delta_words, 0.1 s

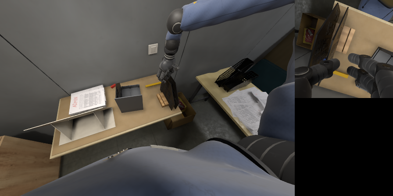R 129 530 525, 0 100 0, -81 0 -58, 15, tips 0 -20 176, 15 18 178, -15 18 178. Base. Head -5 56. Camera 1729, 0 83 55, 100 0 0

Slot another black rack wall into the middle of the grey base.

R right 29 away 1 cw 12 open 1t500500500i500500500m500500500 B500500500
